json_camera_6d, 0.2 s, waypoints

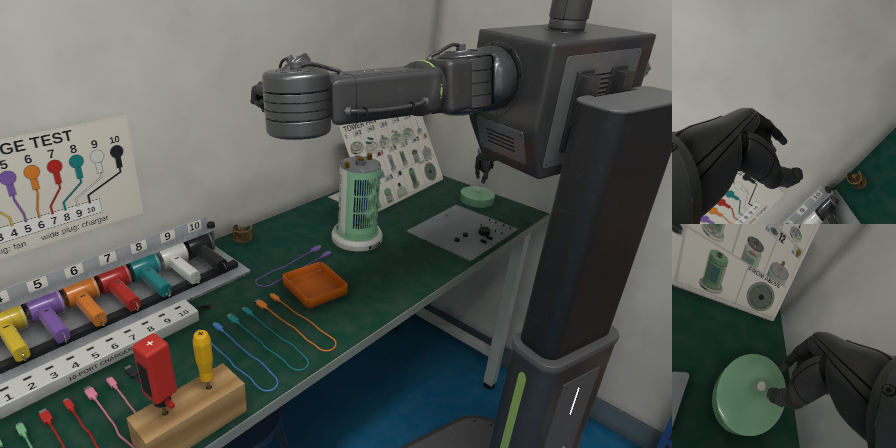R 491 -157 1773, -2 88 47, -21 -47 86, 16, tips 13 20 105, 13 59 106, 6 37 62, -8 34 56, -18 33 50. L -151 -247 1182, -26 63 73, 51 74 -45, 23, tips 13 -15 104, 13 -64 105, 6 -37 62, -8 -33 55, -18 -33 50. Base. Camera 1582, 2 -88 -48
{"right": {"position": [0.491, -0.157, 1.773], "rotation": [-0.978, 0.079, -0.192, -0.206, -0.467, 0.860], "gripper": 0.016, "thumb": [0.013, 0.020, 0.105], "index": [0.013, 0.059, 0.106], "middle": [0.006, 0.037, 0.062], "ring": [-0.008, 0.034, 0.056], "little": [-0.018, 0.033, 0.050]}, "left": {"position": [-0.151, -0.247, 1.182], "rotation": [0.822, -0.252, 0.511, 0.505, 0.738, -0.448], "gripper": 0.023, "thumb": [0.013, -0.015, 0.104], "index": [0.013, -0.064, 0.105], "middle": [0.006, -0.037, 0.062], "ring": [-0.008, -0.033, 0.055], "little": [-0.018, -0.033, 0.050]}, "base": [0.000, 0.000, 0.000]}

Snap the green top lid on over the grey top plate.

{"right": {"position": [0.490, -0.167, 1.765], "rotation": [-0.980, 0.075, -0.184, -0.198, -0.475, 0.858], "gripper": 0.016, "thumb": [0.013, 0.020, 0.105], "index": [0.012, 0.059, 0.105], "middle": [0.005, 0.037, 0.062], "ring": [-0.008, 0.034, 0.056], "little": [-0.018, 0.033, 0.049]}, "left": {"position": [-0.151, -0.247, 1.182], "rotation": [0.822, -0.252, 0.511, 0.505, 0.738, -0.448], "gripper": 0.023, "thumb": [0.012, -0.015, 0.104], "index": [0.013, -0.064, 0.105], "middle": [0.006, -0.037, 0.062], "ring": [-0.008, -0.033, 0.055], "little": [-0.017, -0.032, 0.049]}, "base": [0.000, 0.000, 0.000]}
